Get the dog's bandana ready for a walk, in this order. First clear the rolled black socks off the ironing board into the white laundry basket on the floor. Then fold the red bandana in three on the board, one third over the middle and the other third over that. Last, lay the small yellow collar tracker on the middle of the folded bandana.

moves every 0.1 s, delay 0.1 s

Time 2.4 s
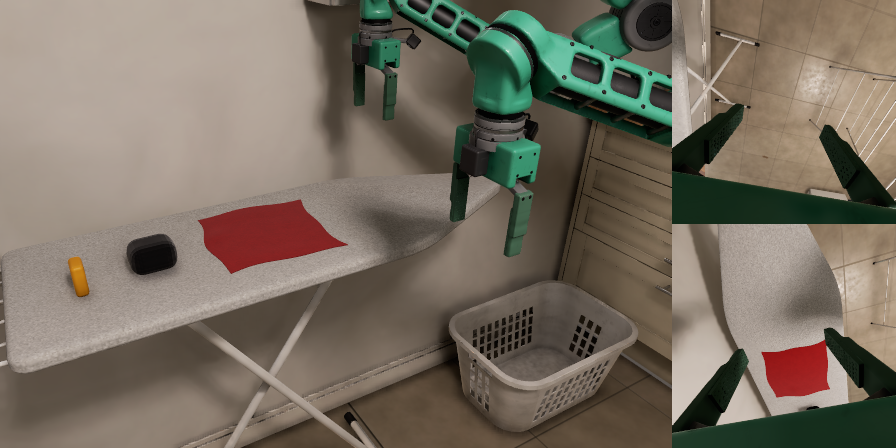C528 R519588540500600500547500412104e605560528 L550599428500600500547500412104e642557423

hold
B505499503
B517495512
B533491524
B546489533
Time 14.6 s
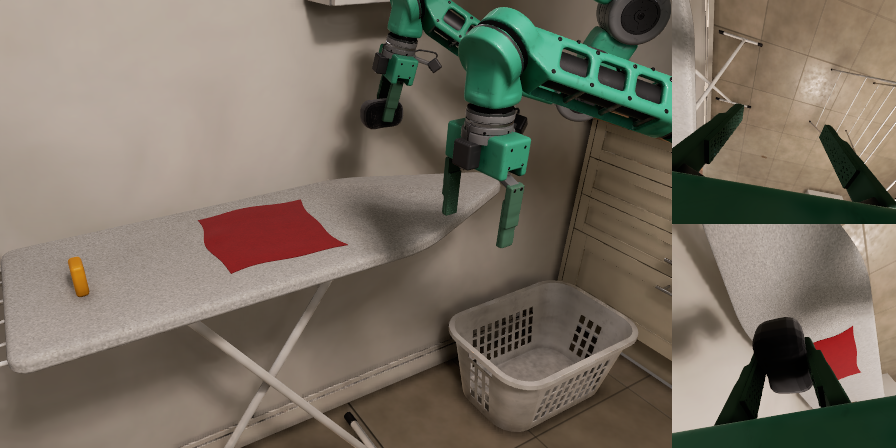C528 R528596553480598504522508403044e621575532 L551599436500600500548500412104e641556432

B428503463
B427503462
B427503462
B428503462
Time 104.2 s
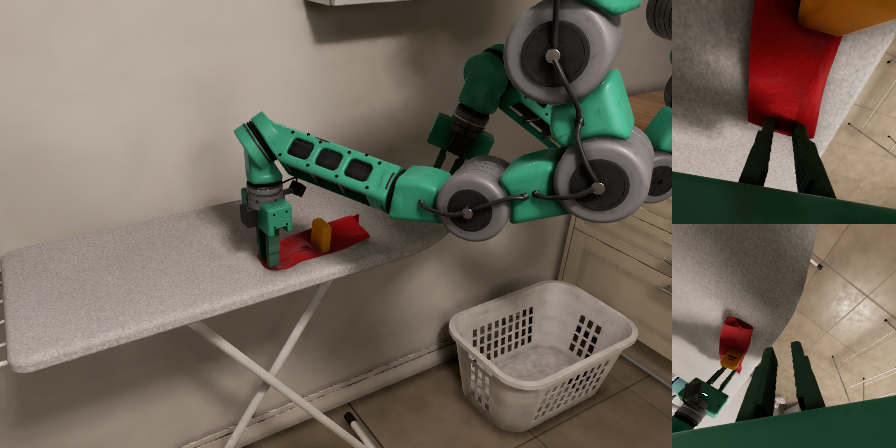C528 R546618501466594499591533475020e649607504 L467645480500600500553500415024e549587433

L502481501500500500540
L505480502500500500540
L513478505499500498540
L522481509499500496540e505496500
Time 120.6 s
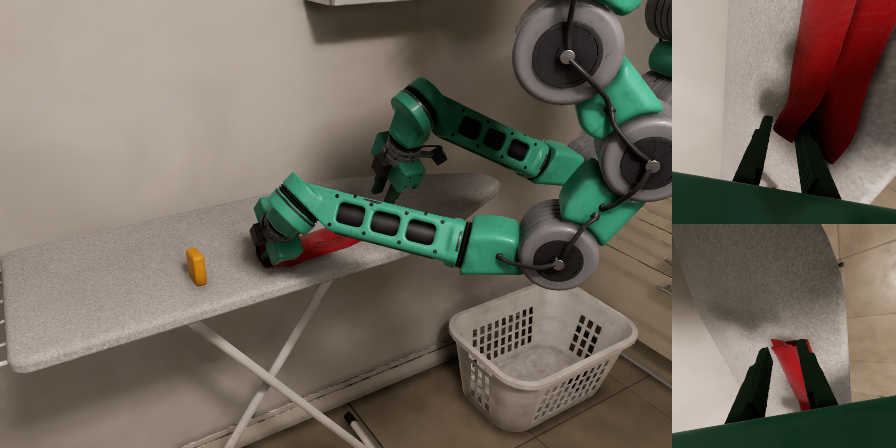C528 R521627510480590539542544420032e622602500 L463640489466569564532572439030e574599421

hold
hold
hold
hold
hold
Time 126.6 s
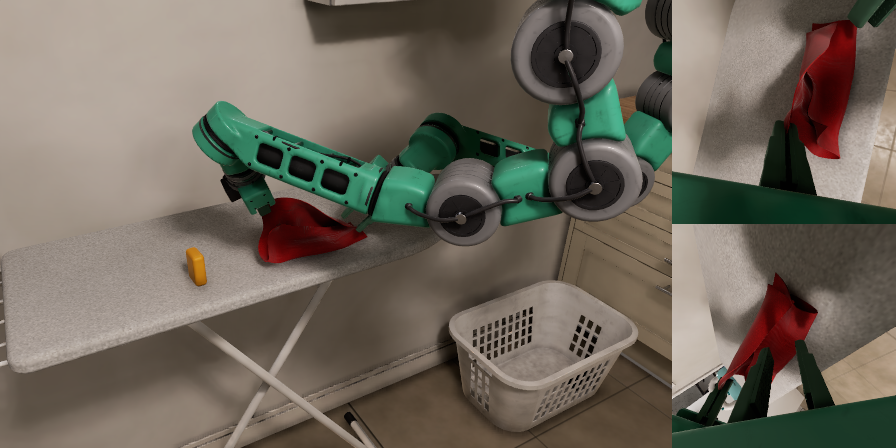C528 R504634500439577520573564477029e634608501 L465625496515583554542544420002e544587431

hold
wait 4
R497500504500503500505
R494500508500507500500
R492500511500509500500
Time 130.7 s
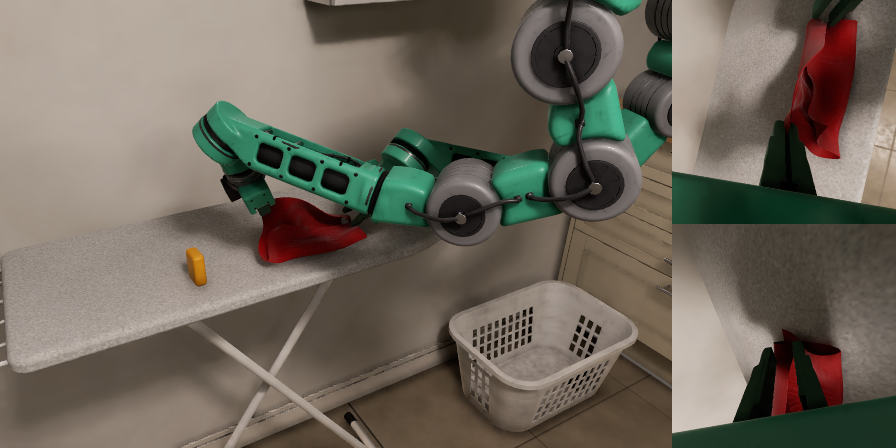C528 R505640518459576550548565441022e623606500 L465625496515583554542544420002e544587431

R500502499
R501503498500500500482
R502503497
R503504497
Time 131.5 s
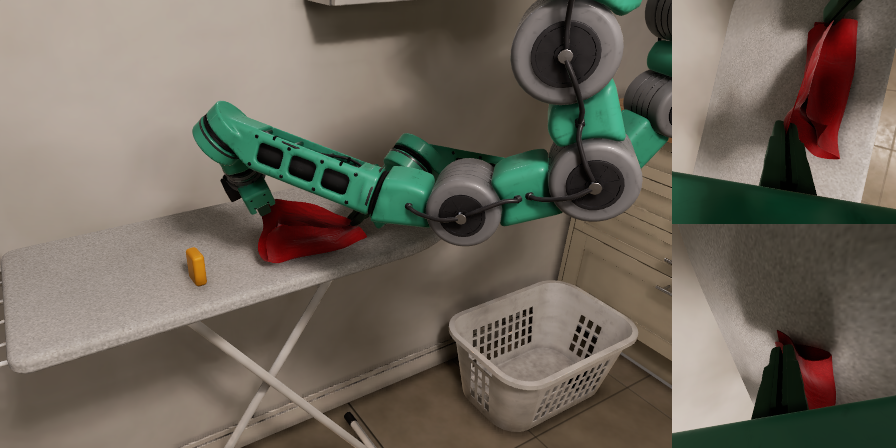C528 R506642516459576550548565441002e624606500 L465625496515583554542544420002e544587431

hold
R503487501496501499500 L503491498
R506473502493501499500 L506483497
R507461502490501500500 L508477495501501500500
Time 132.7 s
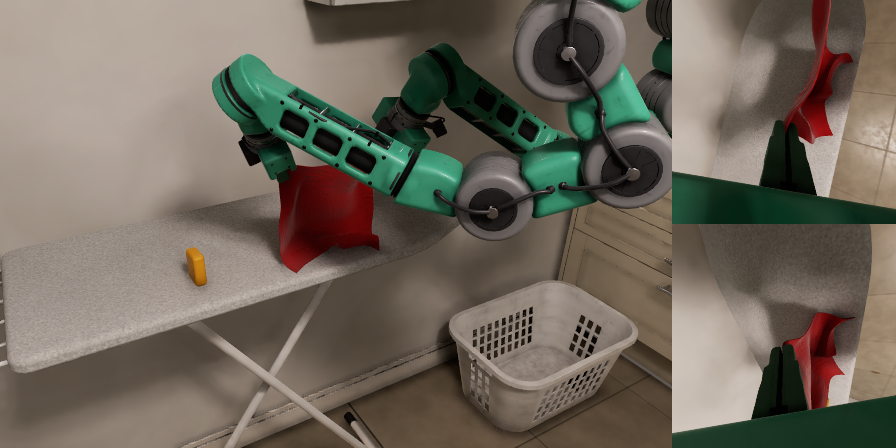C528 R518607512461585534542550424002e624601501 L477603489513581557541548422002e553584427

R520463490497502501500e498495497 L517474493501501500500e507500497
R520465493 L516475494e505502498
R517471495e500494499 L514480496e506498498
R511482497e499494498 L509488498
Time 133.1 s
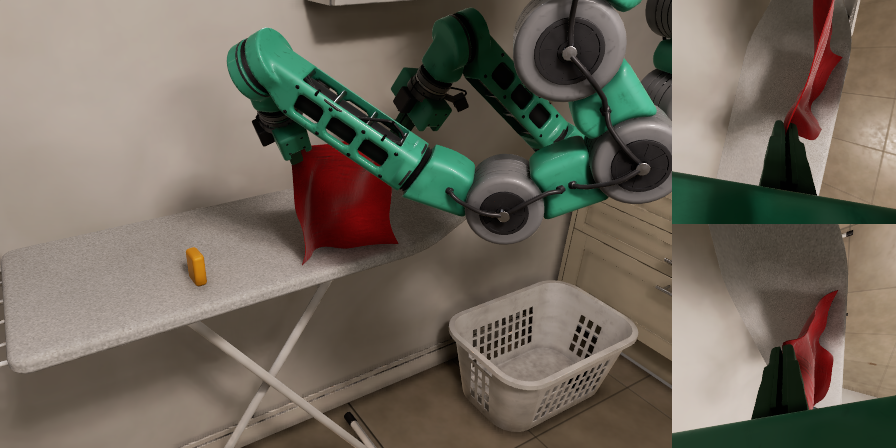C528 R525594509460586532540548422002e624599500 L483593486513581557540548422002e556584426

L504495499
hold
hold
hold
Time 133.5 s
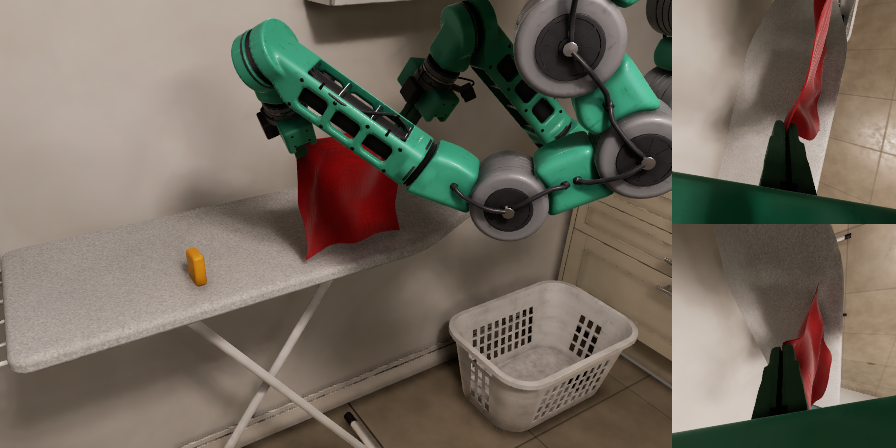C528 R527592509460586532541548422002e623598500 L484592486514581557540548422002e557583426

hold
hold
hold
hold
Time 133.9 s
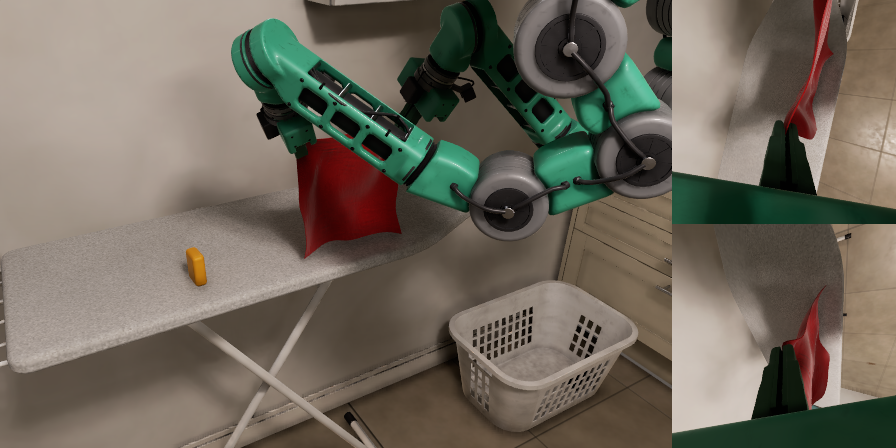C528 R527592509460586532541548422002e623598500 L484592486514581557540548422002e557583426

hold
hold
hold
hold
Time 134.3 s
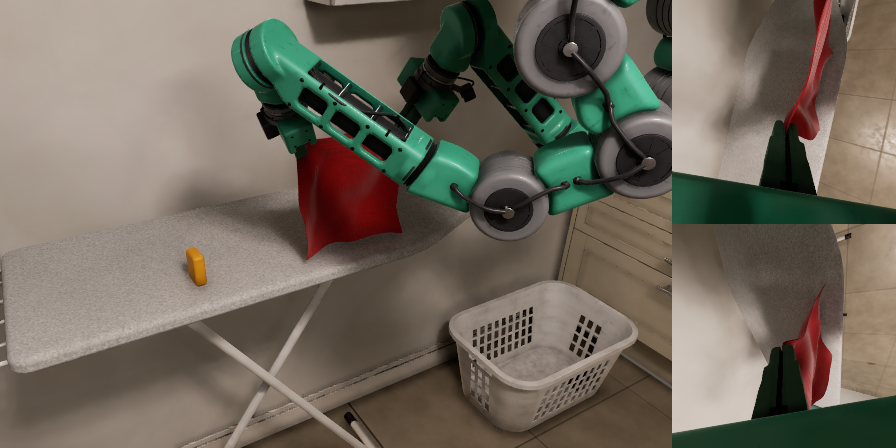C528 R527592509460586532541548422002e623598500 L484592486514581557540548422002e557583426

hold
hold
hold
hold
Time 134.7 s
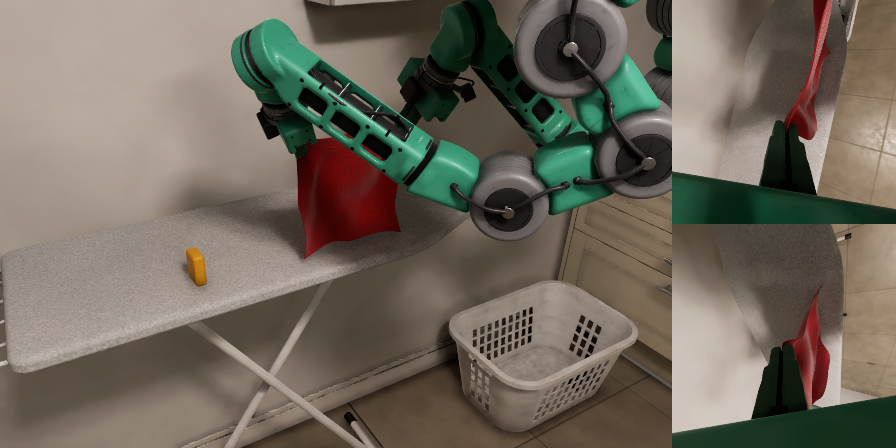C528 R527592509460586532541548422002e623598500 L484592486514581557540548422002e557583426

hold
hold
hold
hold
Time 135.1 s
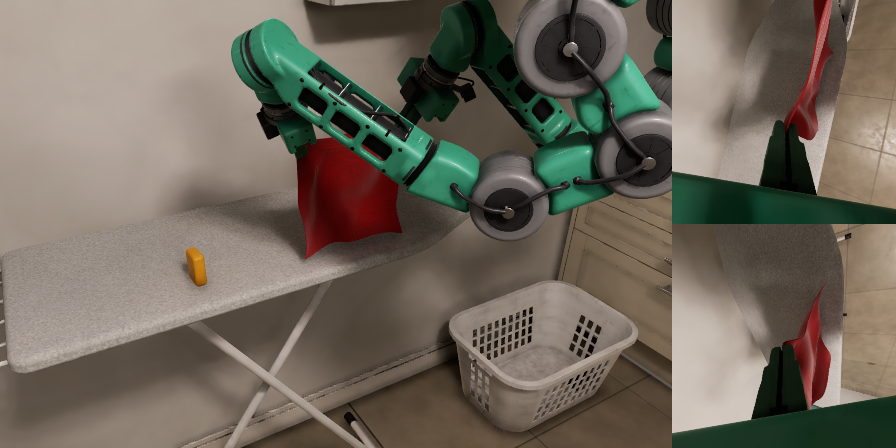C528 R527592509460586532541548422002e623598500 L484592486514581557540548422002e557583426

hold
hold
hold
hold
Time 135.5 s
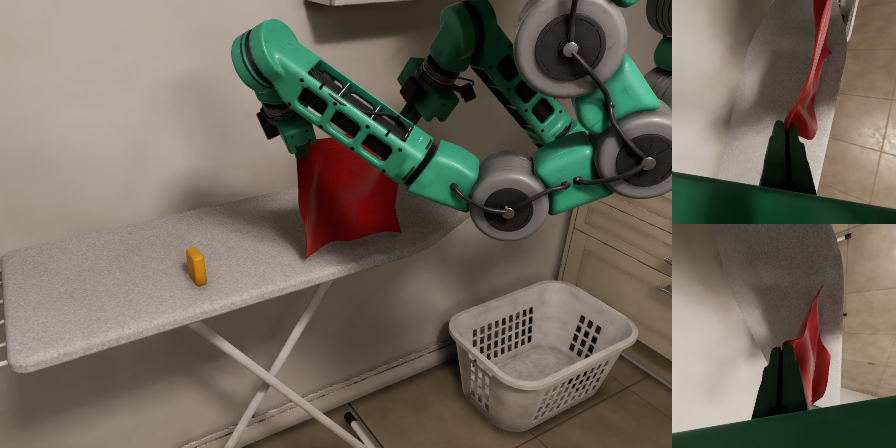C528 R527592509460586532541548422002e623598500 L484592486514581557540548422002e557583426

hold
hold
hold
R494505512 L493505512
R488511523 L487511523
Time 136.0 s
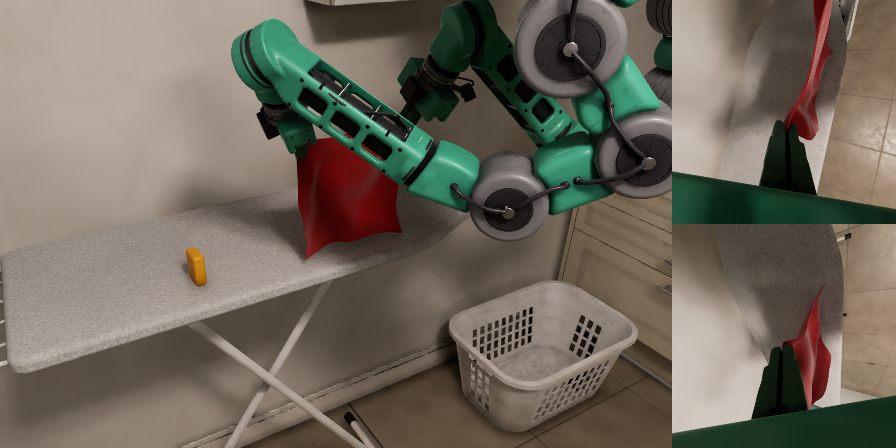C528 R526592509460586532541548422002e623598500 L484592486514581557541548422002e556583426

R483518533 L481518533
R482522535499500499500 L481521534499499500500
R483526534497500498500e497504507 L482526533498499499500e477510514
R483528532496500498500e494503511 L482528532496499498500e477508515
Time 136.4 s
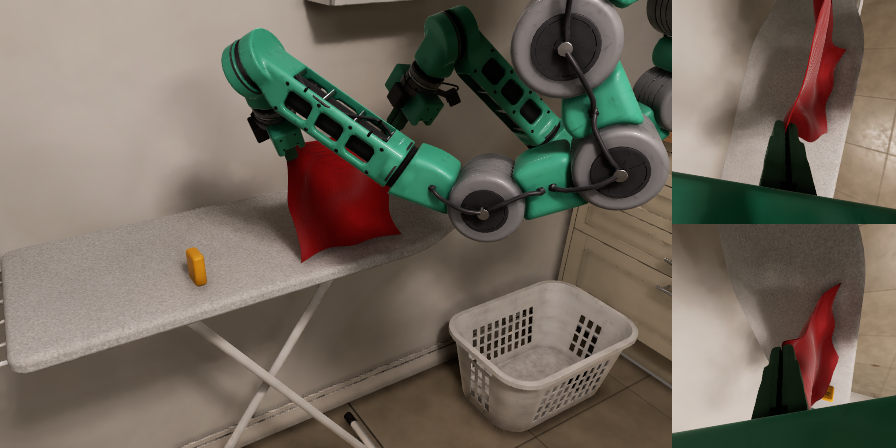C528 R520599521461587532541547422002e621600504 L477599498515581556541547422002e548586431

R483530531494500497500 L482530532495500497500
R484531530493500497500 L483531530493500497500
R486530527492500496500 L485531527492500497500
R488532524492500496500 L487531523491500496500
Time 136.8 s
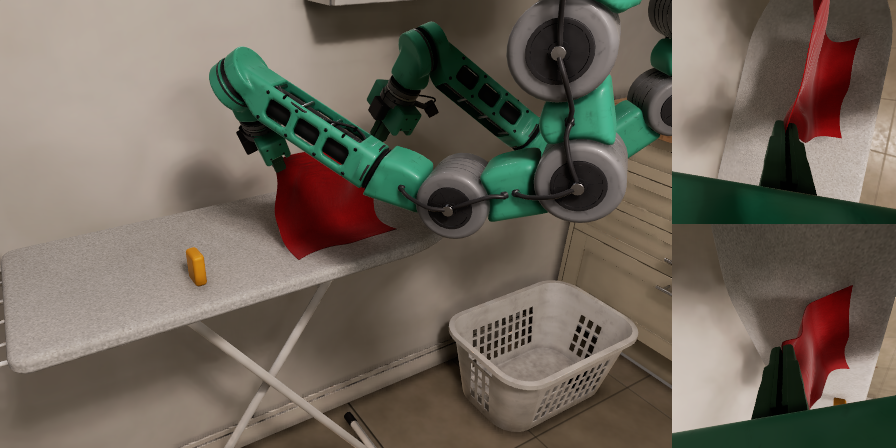C528 R514611533465590525543539418002e618600509 L471611510518585550543539418002e538586438

R489530520491500496500 L489531520491499496500
R490530518491500496500 L490530518491499496500
R492528516491500495500 L491529517491500496500
R493526515492500496500 L492525515492500496500
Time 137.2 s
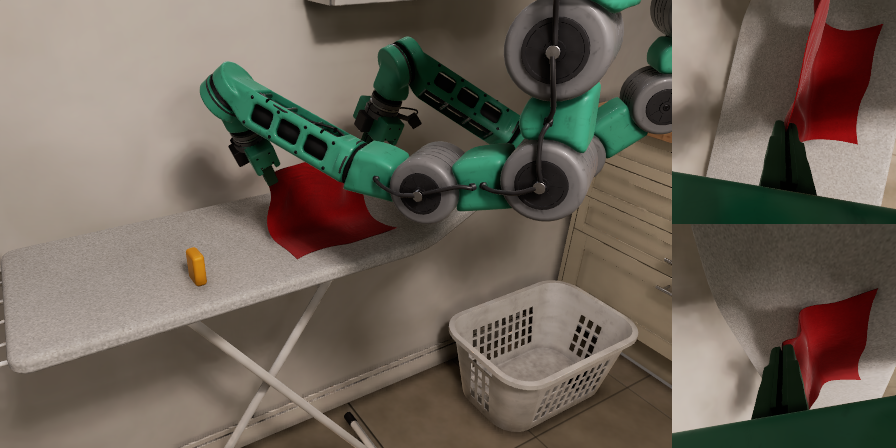C528 R510623540470595514545527415002e614599513 L467622517523589540545527415002e531584445

R495516509495500498500 L495516509
hold
L501502499
hold
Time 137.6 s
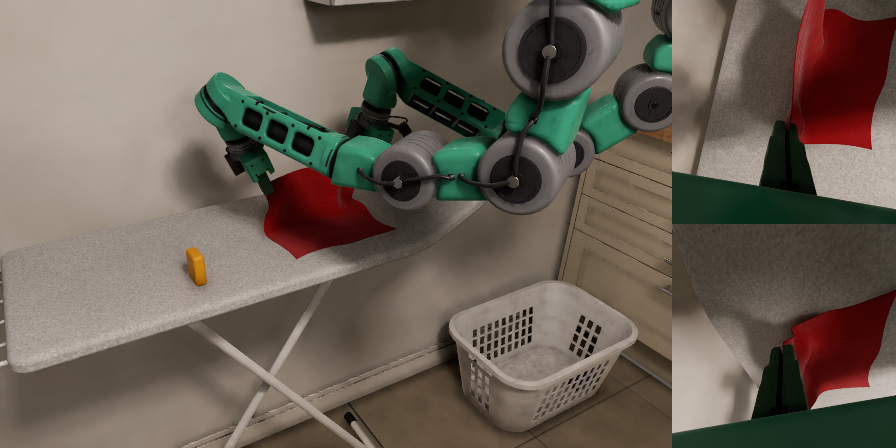C528 R509628544473596508545520413002e612598515 L465628521525590535545521413002e528583448

hold
hold
R500500500 L500500500
L499500500
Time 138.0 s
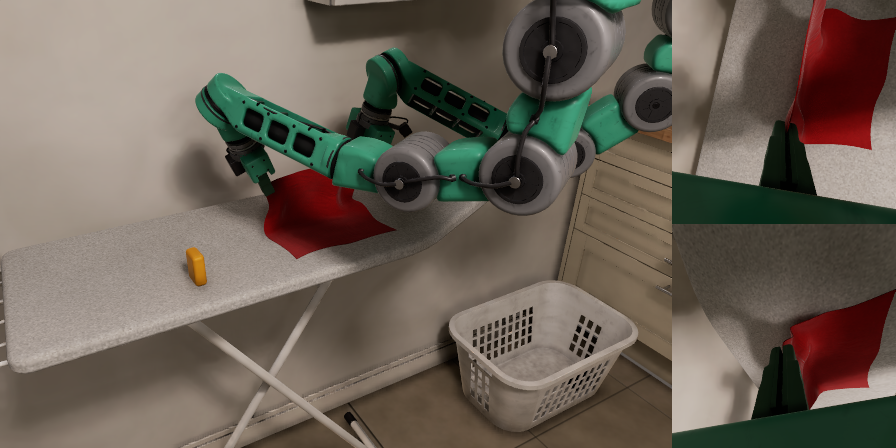C528 R509628544473596508545520413002e612598515 L465628521525590535545521413002e528583448

hold
hold
L500500500499500499500
hold
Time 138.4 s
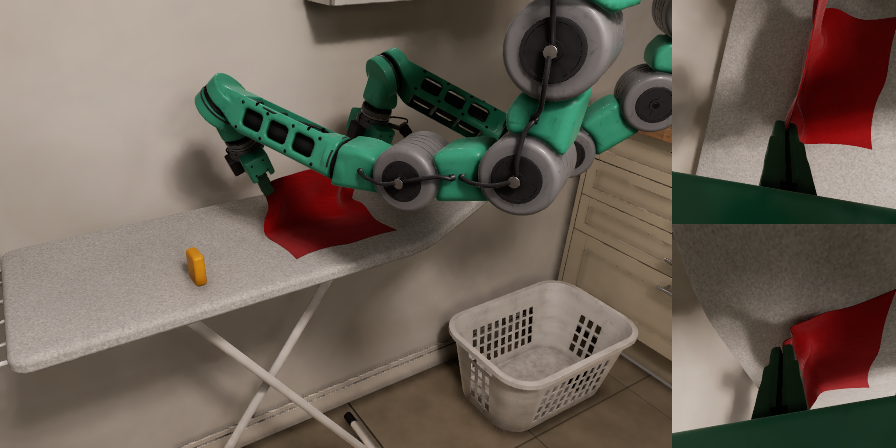C528 R509628544473596509545520413002e612598515 L465628521525590535545521413002e528582448

hold
R500502500502499500500 L500502500503501503500
R501503500506499501500 L501504499505502505500
R502504499508499502500 L502505497506503507500
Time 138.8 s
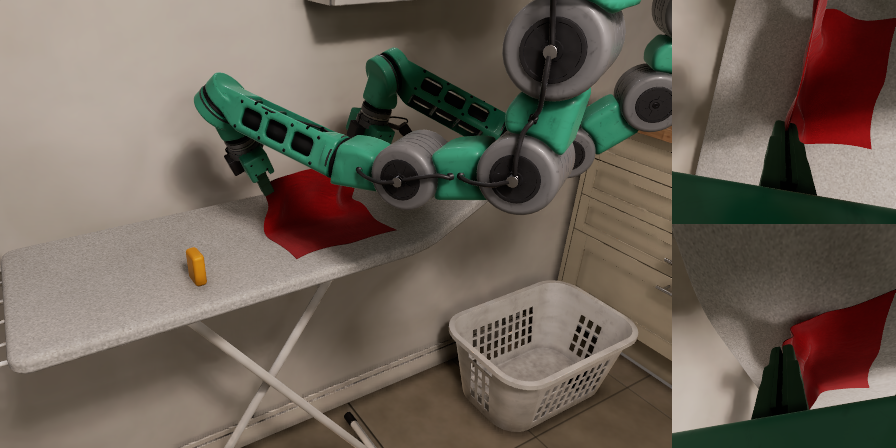C528 R509628544473596510546522414002e613599514 L465628521524590536544523413002e529584447

R503504498509499503500 L502505497506503507500
R502504500508499503500 L502504498507503508500
R502504500508498503500 L502504498507503507500
R501504499508498503500 L502505498506503508500
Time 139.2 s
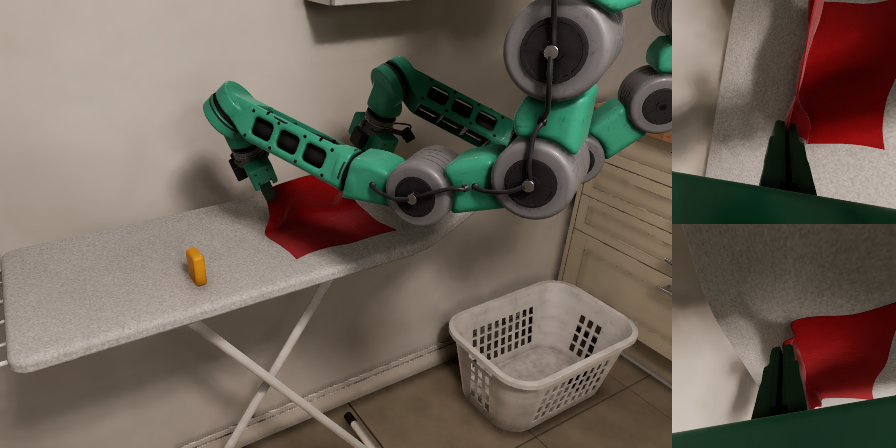C528 R509630543470593520546533417002e617602512 L466630520517589543538534414002e535589443

R502505499509498503500 L501505498506503507500
R502505499509499503500 L502506498506503508500
R502505499509499502500 L502505497507503508500
R502505498508499502500 L502506497507503508500
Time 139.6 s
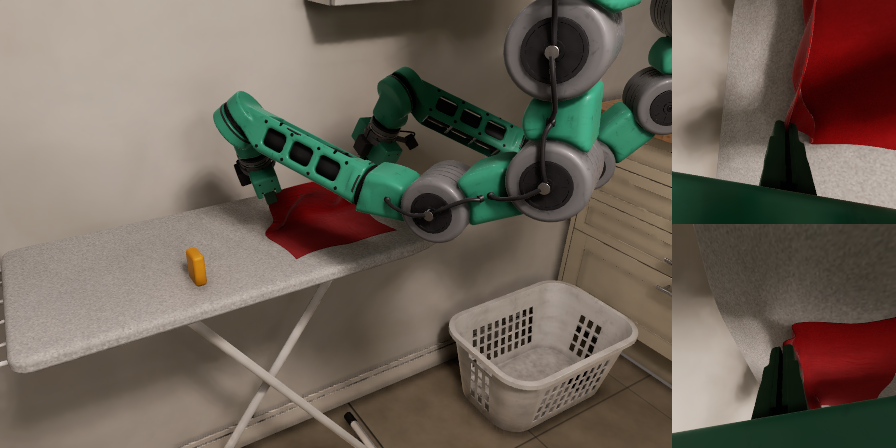C528 R510632543466589530546544423002e621604509 L466632519510586549531544416002e540593439

R502506498508498502500 L501505497506502507500
R503506498508498503500 L501506497506502507500
R503506498509498503500 L503506497506503507500
R503507498509498503500 L503507497507503508500
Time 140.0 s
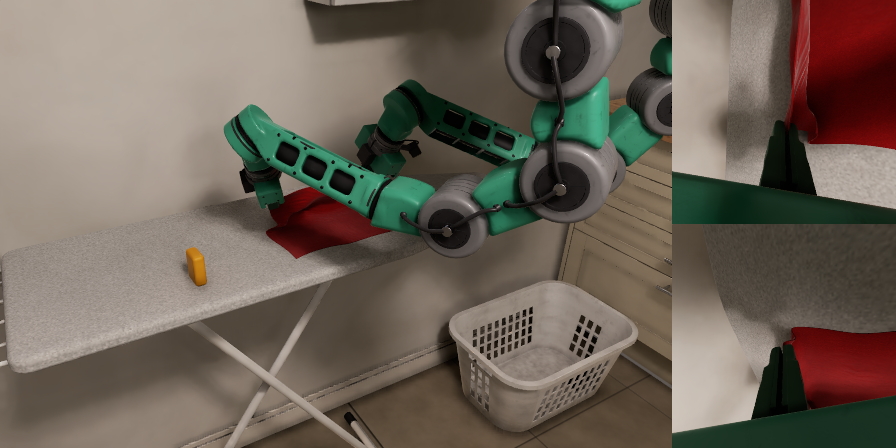C528 R511634542463585538547553429002e626606507 L467634518504583556524554419002e546597435

R502506498509498503500 L502507497507503508500
R503507498508498502500 L502508497506503507500
R503507497507499502500 L502507496505502507500
R503509498507499502500 L502508496505502506500
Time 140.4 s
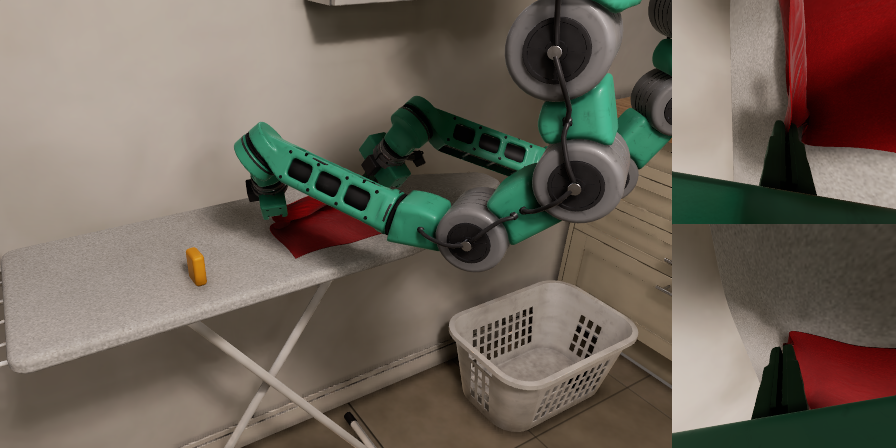C528 R512636541459579546547562437002e631608506 L468637517499578563515562423002e551600431

R502509497507499503500 L502509497506502506500
R503510498507499502500 L502509497506502506500
R503509498507500502500 L502508497505502506500
R502506498 L501506498
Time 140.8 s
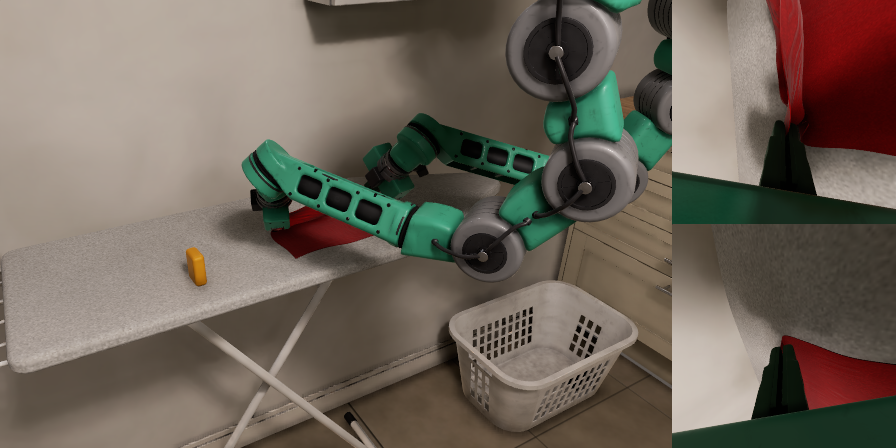C528 R513640540456573553546568443002e634609505 L469640515494573568508569428002e556602428

R501503499502500501500 L500503499502501501500
hold
hold
hold
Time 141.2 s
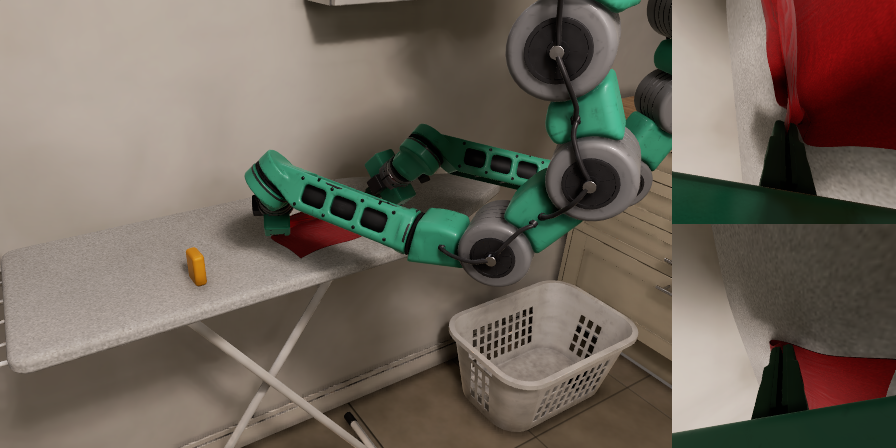C528 R513641540455571555545571445002e635610504 L468641515494571571506571430002e557602428

R500500500
R500499500499500500500 L501501500499500500500
R499495501497499498500 L501497500496498498500
R498490503494498496500 L500492500494495496500
R496485504492497495500 L498487500492493494500
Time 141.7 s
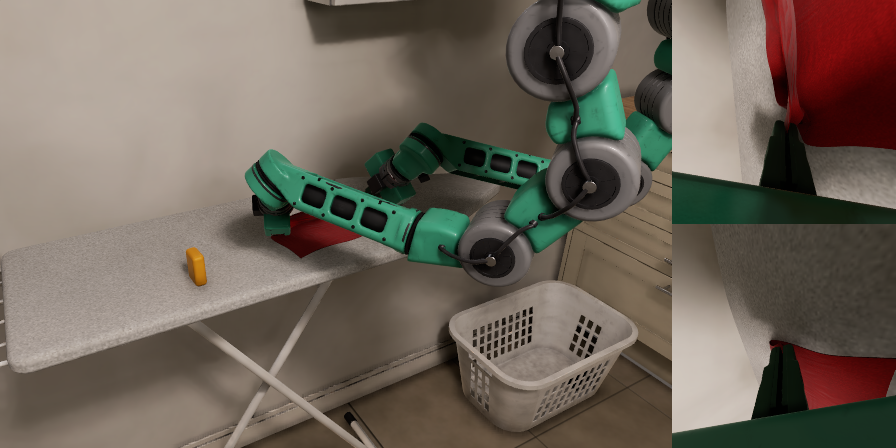C528 R513641540456572554545569444002e635609505 L469640515494572570507570429002e557602428

R495484505490496495500 L497484501491493494500
R496485505490496495500 L497485501491493493500
R496485505490497495500 L498486501491493493500e485494510
R496486506490498494500 L497486501491494492500e483494512
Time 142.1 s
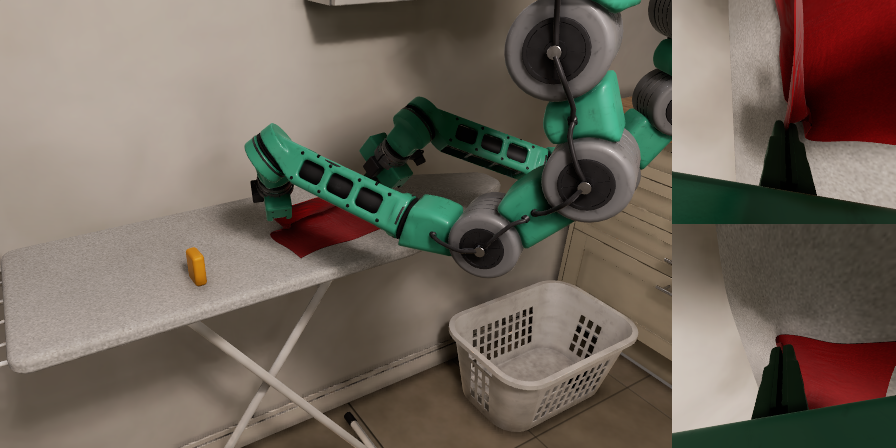C528 R512634542459581541553558438002e628607507 L468635515494580559520559422002e552599431

R495486506490499494500 L497487502491494492500
R494488507490499495500 L496488504492495491500
R495489508489500495500 L497489505492495491500
R495490508489500495500 L496489505492495490500
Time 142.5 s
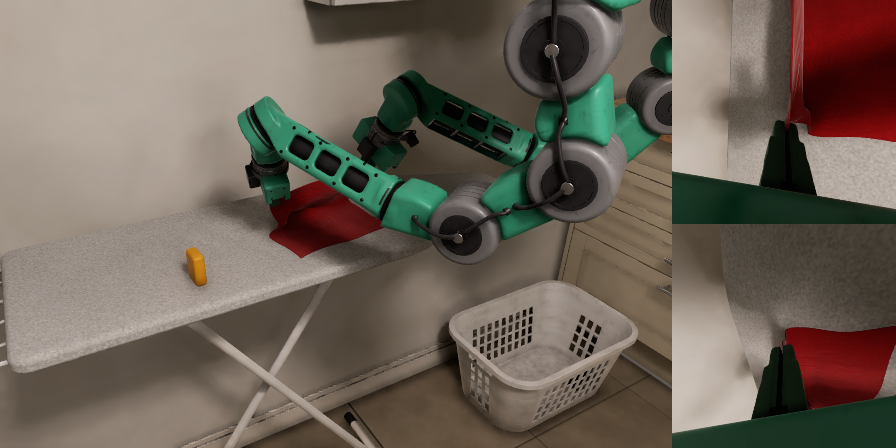C528 R510629545464589529558546432002e620603510 L467630516499587550532547418002e545595437

R494490509489500495500 L496490506492495490500
R493492509490500495500 L495491506493495490500
R493494510490501495500 L495493507493496490500
R493497510490501495500 L495496507492496490500
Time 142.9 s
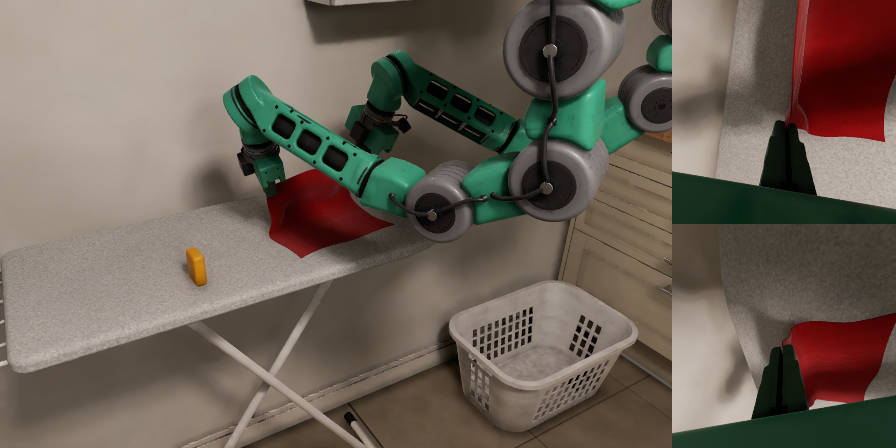C528 R507626548470594516560532427002e612598515 L465626518507591541543534416002e536589443

R493500512490501494500 L494498509492495491500
R491505513490502494500 L492503511492495491500
R490509514490502494500 L491508513492495491500
R489513513490502495500 L489512514492496491500
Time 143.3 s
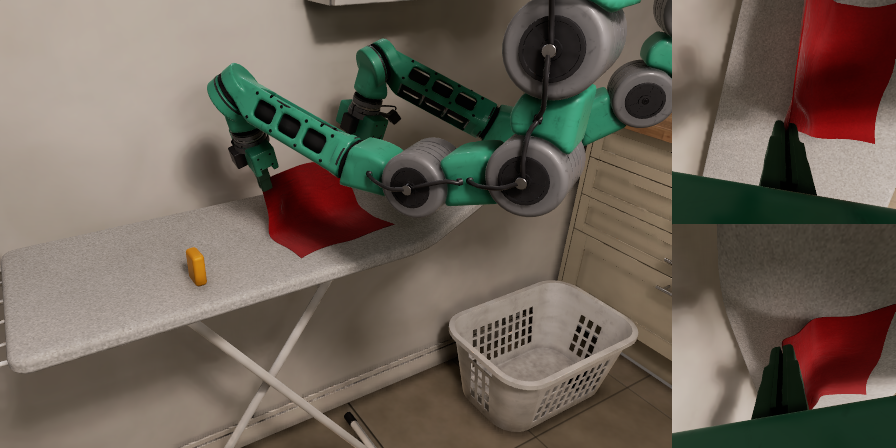C528 R504627553477597504560517422002e604591521 L463626522517593532551519416002e528582450

R490513514490502495500 L489513515492495492500
R491513514491502495500 L490513514492496492500
R492511512492502495500 L491511512493496493500
R495507507 L494507508495498496500
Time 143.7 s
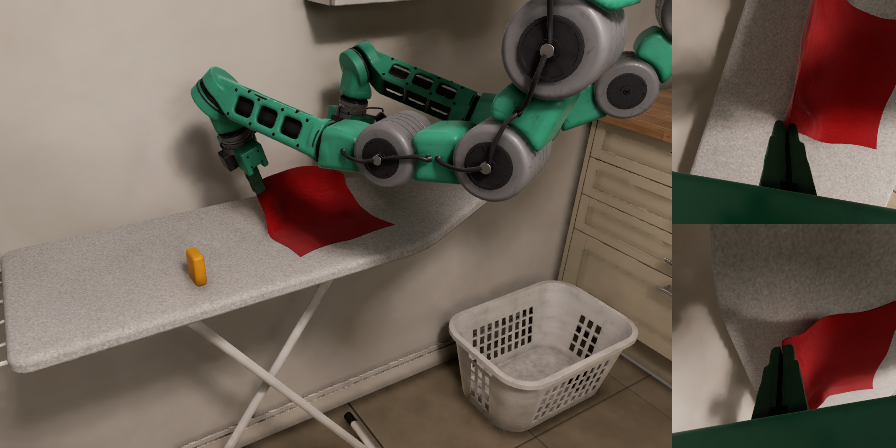C528 R501631557483598493559505420002e598586526 L459631527524594524557506418002e520576456

L497503503
hold
R501501499
hold
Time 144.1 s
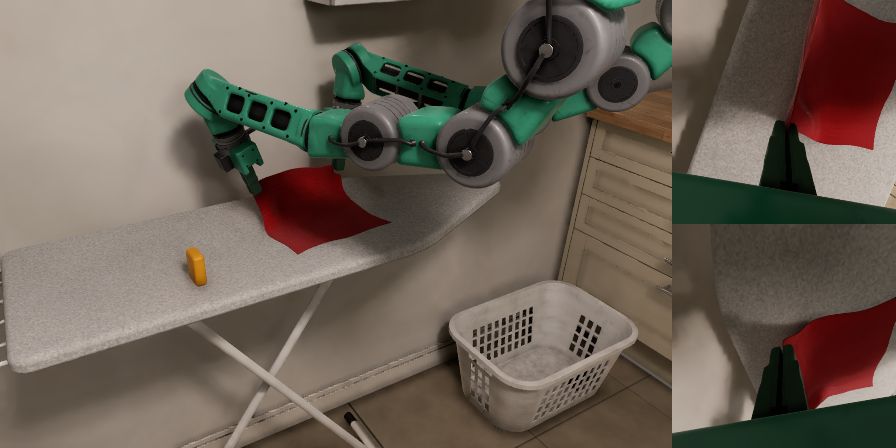C528 R500633559486598490558500419002e595583528 L458633529527594520558500419002e516572460

hold
hold
hold
R502500498503500502500 L501501498503501502500
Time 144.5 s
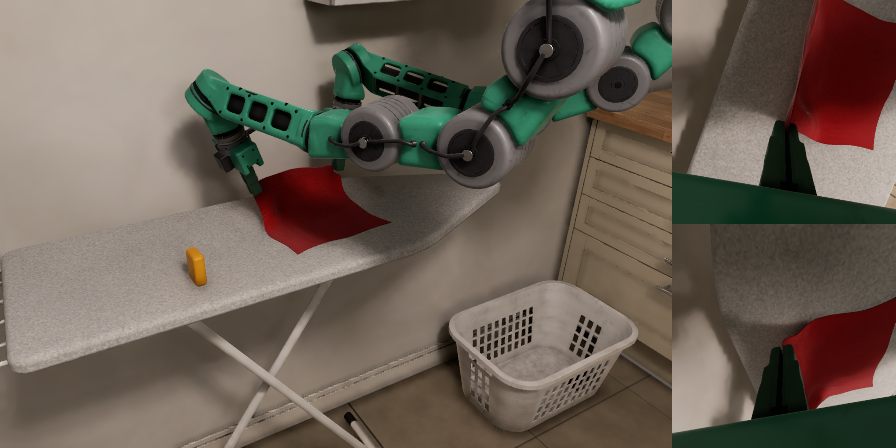C528 R500633559486598490558500419002e595582528 L458632529527594520558501419002e516572460

R503499496506500503500 L502500496505502504500
R505499493507500504500 L505500493507502506500
R506499493508500504500 L505499493507503506500
R504498495508499505500 L504499494507503506500
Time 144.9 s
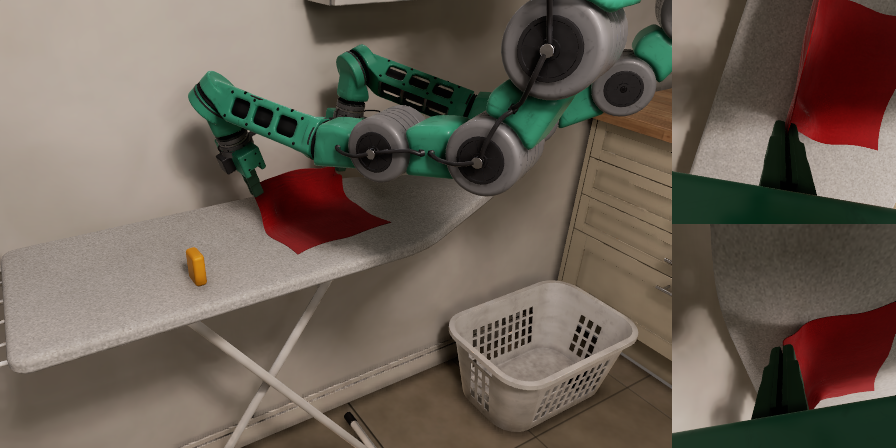C528 R501632557482598496558508419002e600588525 L459632527522594526556509418002e522578455

R504499495508499505500 L503499495507503506500
R504500495508499505500 L503500495507503507500
R504500495508499504500 L503501496506503507500
R503501496508499504500 L502501496506503507500
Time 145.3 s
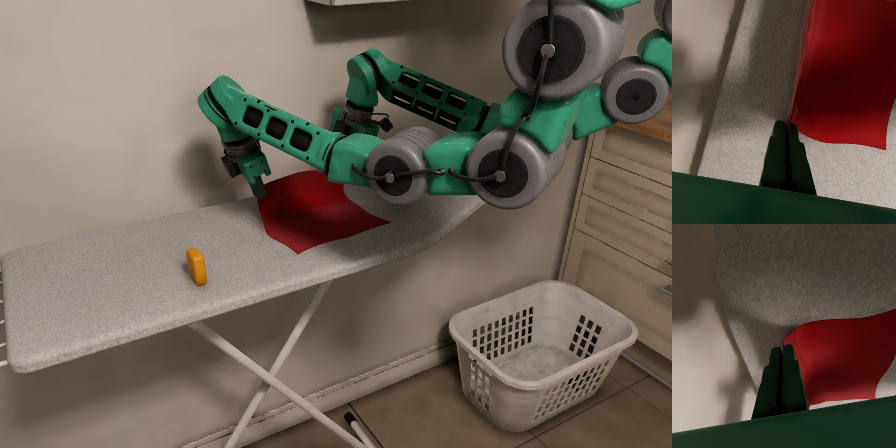C528 R503632555475597507559520422002e605594520 L460632525516593534551521417002e528584450

R502501497508499504500 L502501496506503507500
R503501497508499505500 L502501496507503507500
R503501496508499505500 L503502496507503507500
R503501496509498505500 L502502497506503507500
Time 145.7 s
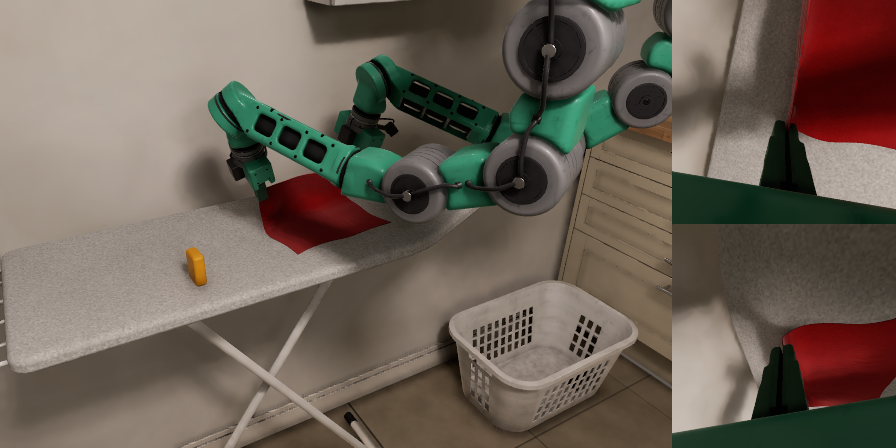C528 R504632554470594516558532425002e611598516 L461633524509591541546533417002e534589445

R502501497509498504500 L502502497506503508500
R502501497508498504500 L502501497506503508500
R503502497508499505500 L503503497507503507500
R504504496508499505500 L502503497507503507500
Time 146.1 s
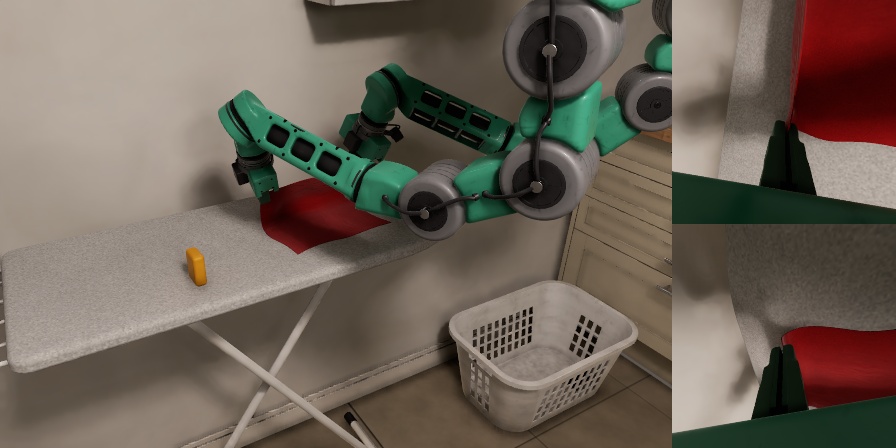C528 R504633553464590526558543431002e616601513 L462633523502588548539544419002e539593440

R503503496508499505500 L502504497507503507500
R502503497508499504500 L502503497507503507500
R502504496508499504500 L502503497507502507500
R502505497508499505500 L502504497507502507500
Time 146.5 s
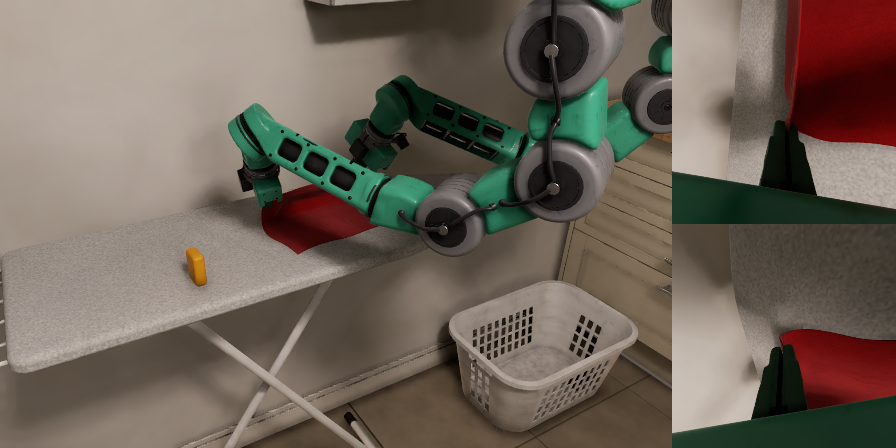C528 R506634551459584534556553436002e622604510 L463634521496583556531554422002e545597436

R503505496508499505500 L502505497507502507500
R503506496508499505500 L502506498507502507500
R503506496508499505500 L502506498507502507500
R502508497508499505500 L502507497507502507500
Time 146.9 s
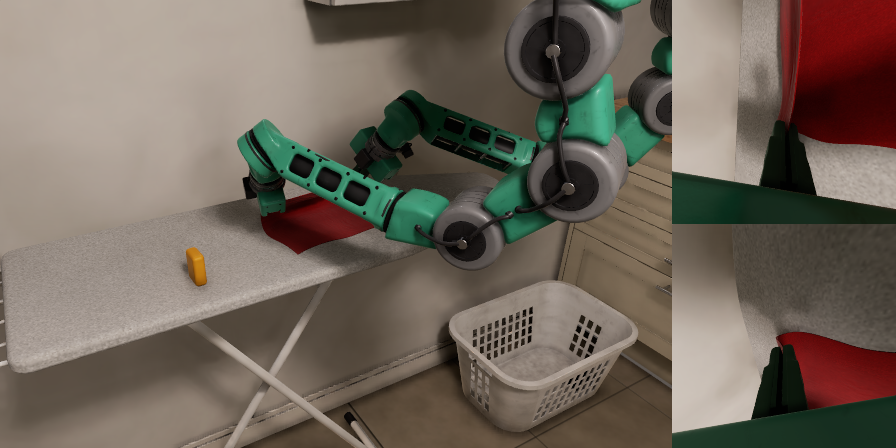C528 R507636550453578542553563443002e628607508 L463636520490577563524564427002e551600432

R503510497508499505500 L502509497507502507500
R503511497508499505500 L502510497507502506500
R502511496507499504500 L502510497507502506500
R501508498505499502500 L501507498
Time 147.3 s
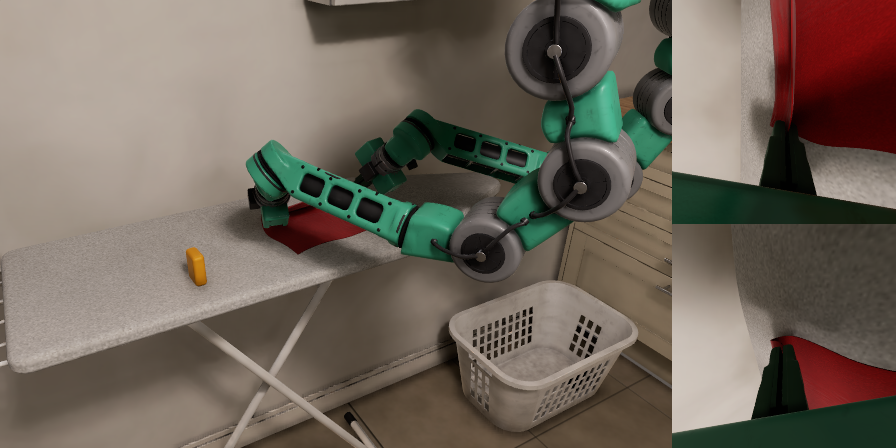C528 R508640548448570549550572451002e634609506 L464640519486570570516572432002e556603429

hold
hold
R500499500
hold
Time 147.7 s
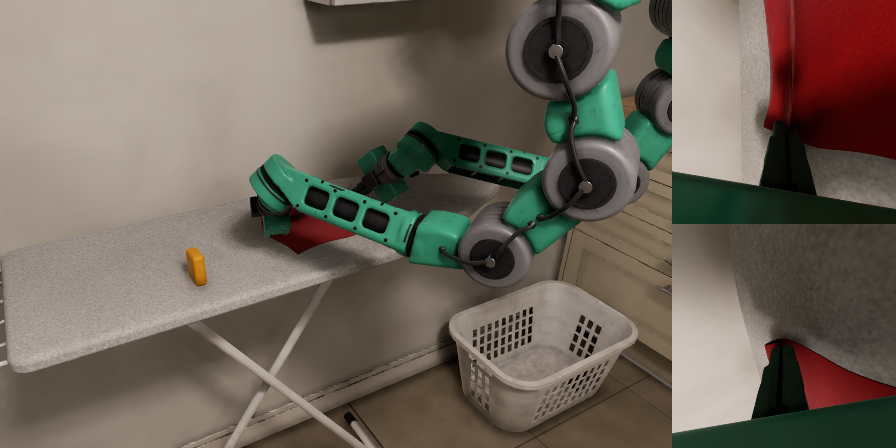C528 R508641548447568551549574454002e635609506 L464641519485567572514574434002e557603428

R501500500500500500518 L500500500500500500518
L500500500
hold
R500500500
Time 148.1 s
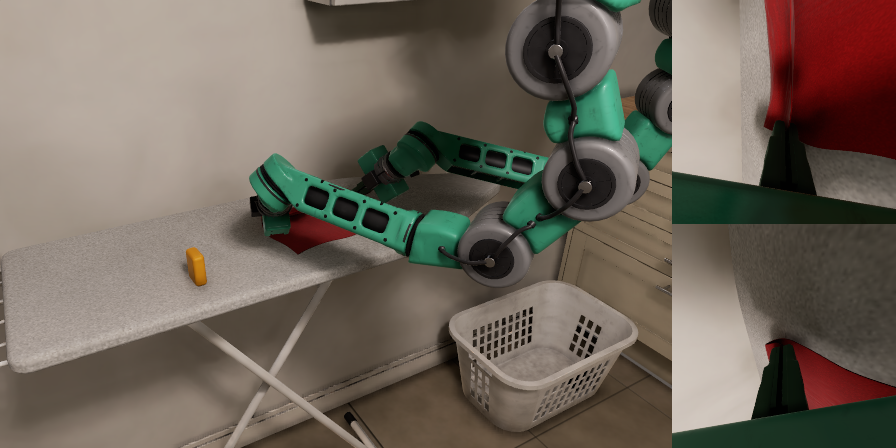C528 R508641548447568551549574454002e635609506 L464641519485567572514574434002e557603428

hold
hold
hold
hold
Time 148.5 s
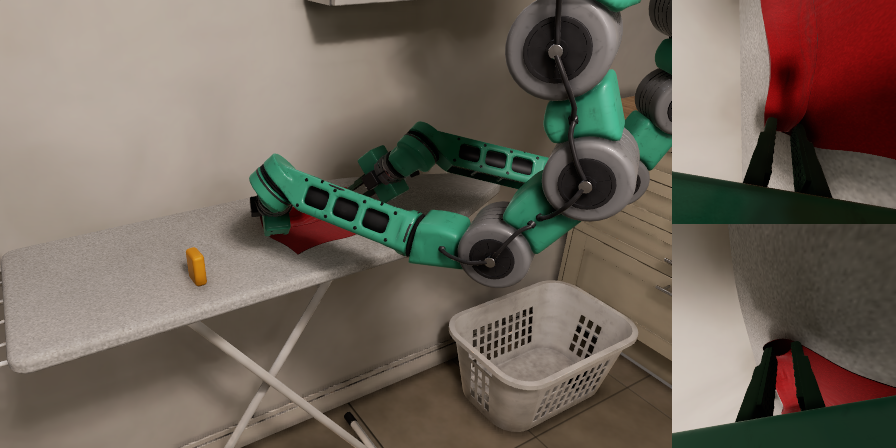C528 R508641548447568551549574454020e635609506 L464641519485567572514574434020e557603428

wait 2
R501500499 L500500499
R502499499 L500499498
R504497498 L501498496
R509492495 L502493490
R515488492499500500520 L503489484499500500520
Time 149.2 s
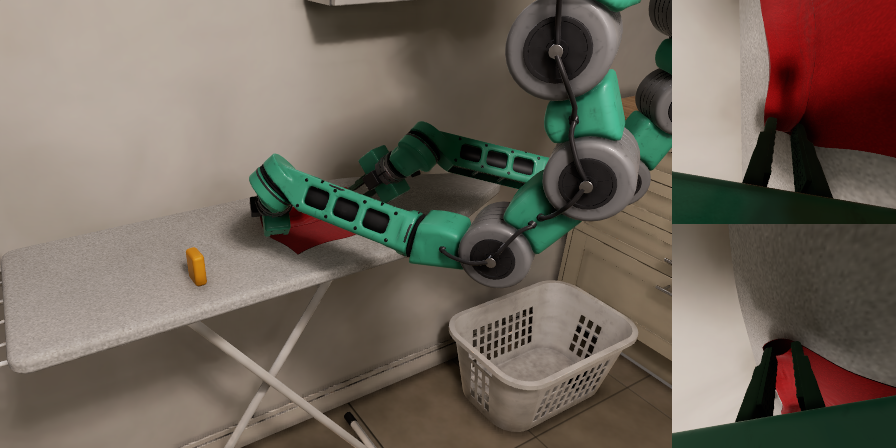C528 R509640548447568551549574454020e636610506 L464641518485567572514574434020e558603427

R517489488498497497500 L504488481497502500500
R514492487497494494500 L507491482494503500500
R509494487496492492500 L508494486492505500500
R506497488495491491500 L509497488490506500500
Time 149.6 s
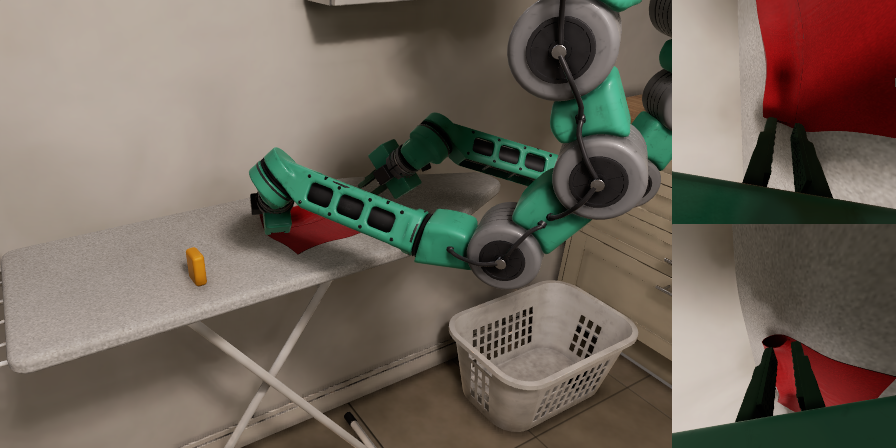C528 R514636543448571547555570454020e640610505 L466636511486571569512571430021e560602426

R506499488495490490500 L511499490488507499500
R505499488495490489500 L511499490488507499500
R505498488495490490500 L511498490488507499500
R505498487495490490500 L510499489488507500500
